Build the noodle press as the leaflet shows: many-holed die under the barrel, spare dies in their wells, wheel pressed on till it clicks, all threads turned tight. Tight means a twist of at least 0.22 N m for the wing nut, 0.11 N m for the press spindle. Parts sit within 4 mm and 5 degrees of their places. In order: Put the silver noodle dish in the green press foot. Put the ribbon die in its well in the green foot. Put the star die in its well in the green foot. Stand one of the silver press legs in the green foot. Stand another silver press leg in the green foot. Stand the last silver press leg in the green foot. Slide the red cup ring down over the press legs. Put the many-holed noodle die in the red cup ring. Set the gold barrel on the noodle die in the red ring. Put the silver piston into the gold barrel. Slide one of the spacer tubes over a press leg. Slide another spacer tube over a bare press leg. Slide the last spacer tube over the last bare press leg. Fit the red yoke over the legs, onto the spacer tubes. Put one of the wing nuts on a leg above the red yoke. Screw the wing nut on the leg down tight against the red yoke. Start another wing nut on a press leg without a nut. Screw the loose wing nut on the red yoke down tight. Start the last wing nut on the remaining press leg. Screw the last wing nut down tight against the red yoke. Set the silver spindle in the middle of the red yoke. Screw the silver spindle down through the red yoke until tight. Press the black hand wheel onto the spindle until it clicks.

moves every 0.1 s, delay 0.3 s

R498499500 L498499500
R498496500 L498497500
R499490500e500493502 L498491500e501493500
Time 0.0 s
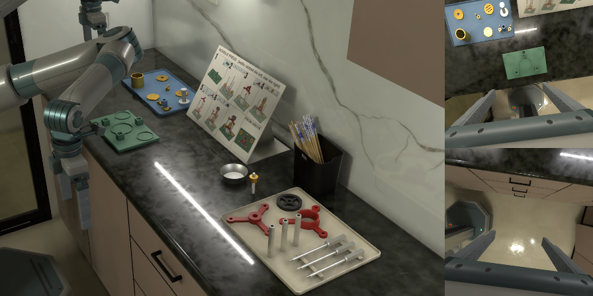C531 R413731550500600500553500415128e432655631 L391712746500600500553500415128e333656807

R499482500e500484502 L499482500e501484500
R499473501e500476503 L499473501e501476499
R498467501e500472503 L498467501e501472499
R498466500e500471503 L498467501e501471499
R499467500e500471502 L498467500e501471499
R499469500e500473502 L499470500e501472499
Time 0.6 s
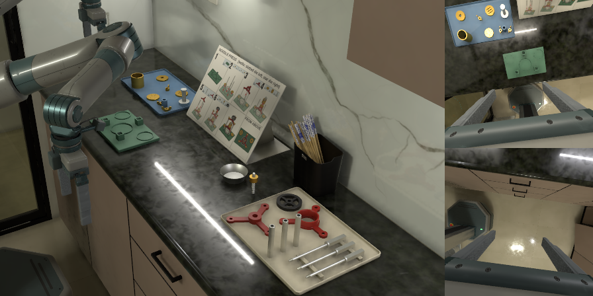C531 R413726550500600500553500415128e432650631 L391708746500600500553500415128e333651807

R499472500e501475502 L499472500e502475500
R498472500e501474502 L499473500e501474500
R498473501e501474502 L498473500e501475500
R498477501e501476502 L498477500e501476501
R498485501e502484502 Le501484501
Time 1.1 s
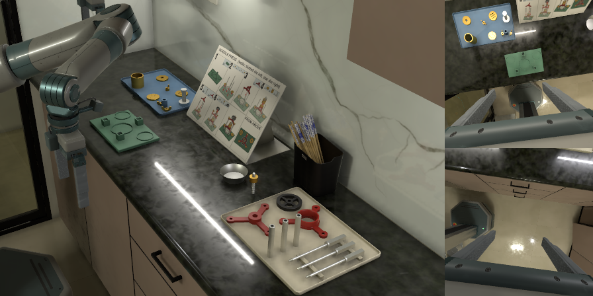C531 R413713550500600500553500415128e431638631 L391695746500600500553500415128e333639807

L498493501
R499497500
R499498500
hold
L498498500
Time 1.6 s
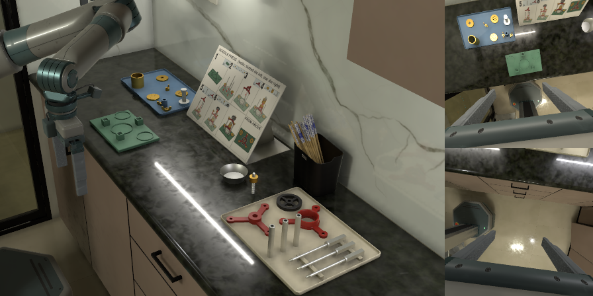C531 R412706550500600500553500415128e432630631 L391688746500600500553500415128e333631807

hold
B502500497
B511498484
B523495466
B532493453
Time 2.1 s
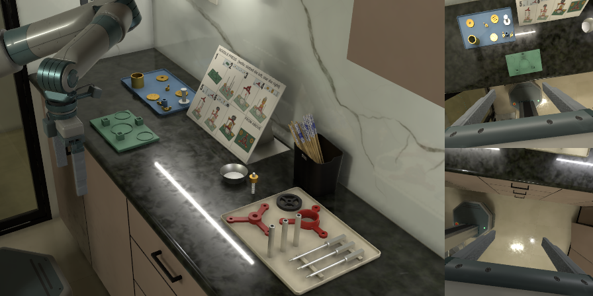C531 R412706550500600500553500415128e432630631 L391687746500600500553500415128e333630807

B534492450
B529493458
B517496475
hold
hold
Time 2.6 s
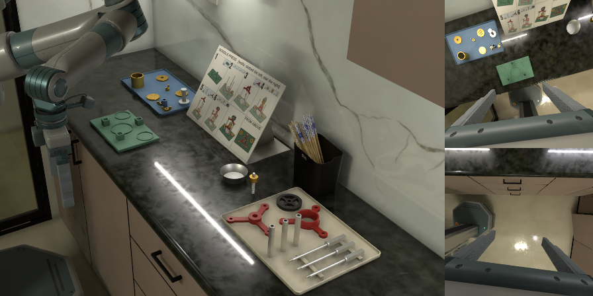C531 R409706538499600500541500409128e438630618 L415688735499600500541500409128e361631804

hold
hold
hold
hold
hold
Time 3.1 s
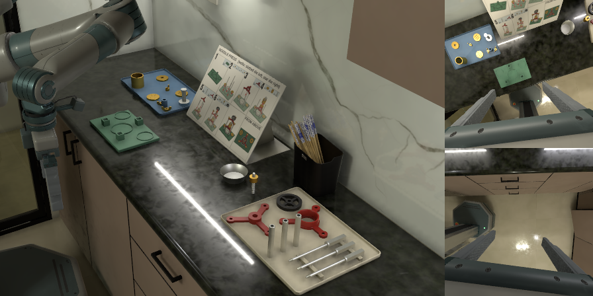C531 R405705535500600500538500408128e439629612 L416687733501600500538500408128e370630803

hold
hold
hold
hold
hold
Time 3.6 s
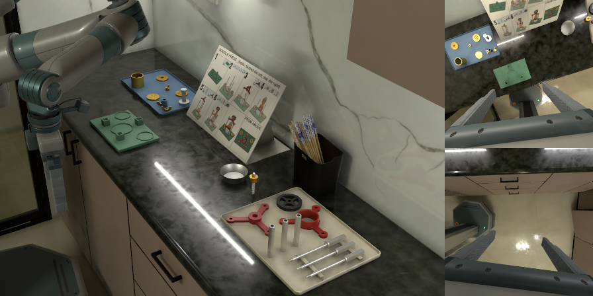C531 R407706535500600500538500408128e439629612 L418687732500600500538500408128e370630802

R500499501 L499500501
R502501506 L497504505
R506503512500499500500 L495511510500499499500
R516508524 L494525521501497498500
R526512536500498500500 L494538531501496498490
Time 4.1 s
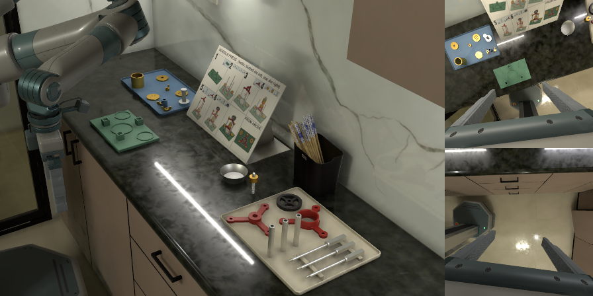C531 R407706535500600500538500408128e439630612 L418687732500600500538500408128e370630802

R535516547500497500500 L495549540501496498500
R540518554500497500497 L496555545502496498483e481534532
R542521557500497500500 L497558548502495497500e478535532
R543522557500497499500 L498558549502495497490e477535530
R542522557501497499500 L501558550502495497500e477537528
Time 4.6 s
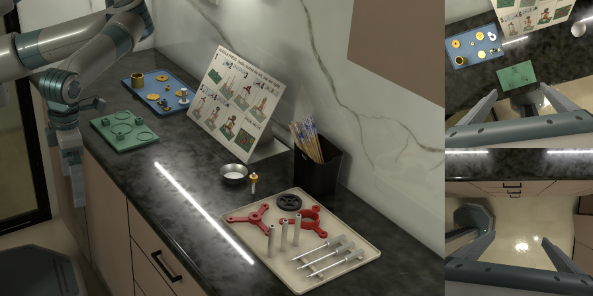C531 R416710547499600500541500409126e441633624 L416700742502600501542500409109e366637810

R543522557501496499496 L503557551502496497491e477536525
R543522557 L507557551502495497500e478534522
R544522557500497500500 L510555552502495497490
R544522557500497499500 L514554553502495497500
R544522557500496499496 L518552553502496497492
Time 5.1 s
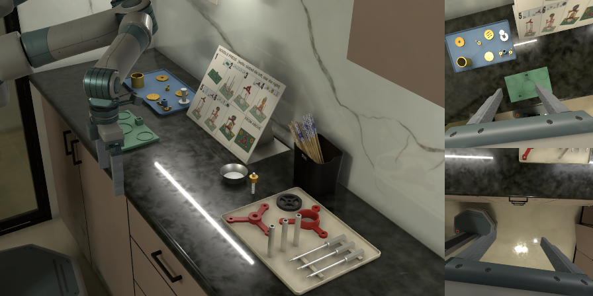C531 R434719570500600500544500410121e441641651 L417724762505600504548501412090e357651822

R543523557501496499500 L522550553502496496500
R543523556 L525549554502496496500
R543523556501497500500 L530546554502496496500
R544523556500497499496 L535543553502496497500
R544524556500497499500e483517530 L540539552502496497500
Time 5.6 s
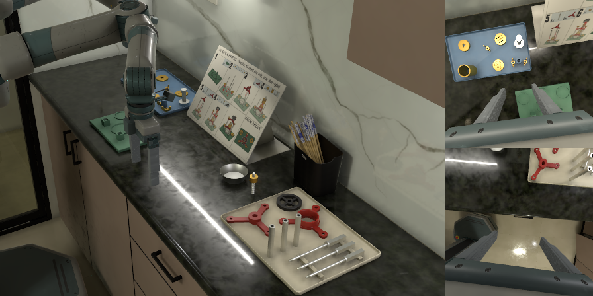C531 R452729593500600500549500413117e434651673 L424746784508599506553501415072e350664828

R544524556501497499500 L545535551502496497497
R544524556501497499500 L550530550502496496500
R543524556501496499500 L553525547
R543524556 L552519542501497497500
R543525556500497499500 L548515535501498497500
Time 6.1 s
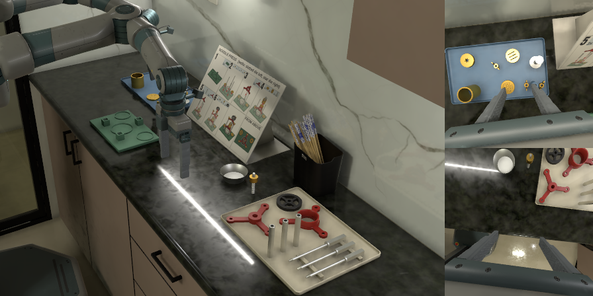C531 R468737613500600499551500414113e427658687 L437762803511599508558501418069e352675826

R544526555501497499500 L536512525
R543526555501496499500e501517499 L523511514
R543526554501496499500 L512508506
R542526554 L505506501
R542528554501497499500 L502503500
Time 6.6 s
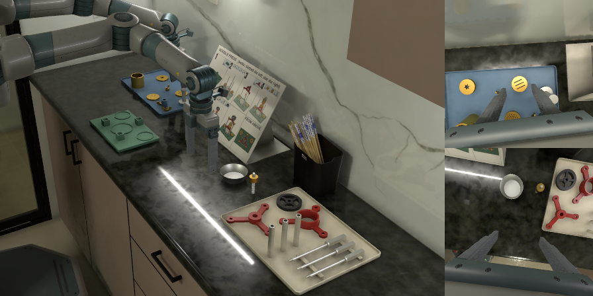C531 R488749639499600499556500417113e423666693 L457772821513599509561500421069e365683816

R542528553501497499500 L501501499
R538529547501497499500
R531528538
R521525525
R512520514501499499500
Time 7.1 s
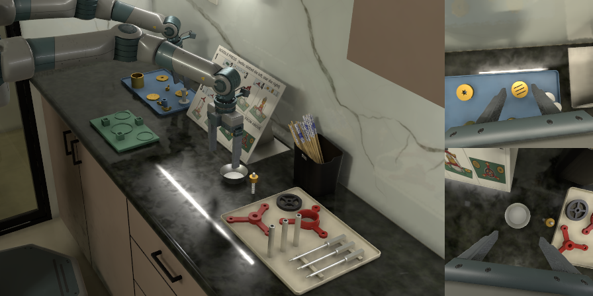C531 R505760661499600499559500419113e426674690 L460775823514599510561500421069e367685813

R506513505
R502509501
hold
R499502498
hold
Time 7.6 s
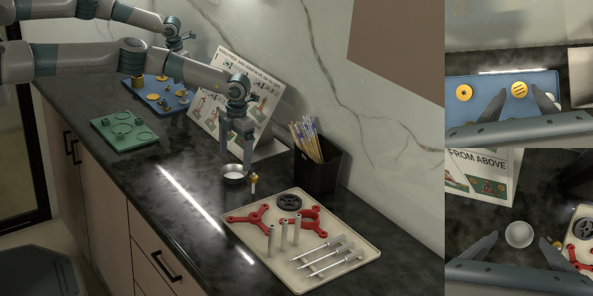C531 R512769670499600500561500420113e430682682 L460775823514599510561500421069e367685813

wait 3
R499499499
L498498498
L497498497
hold
hold
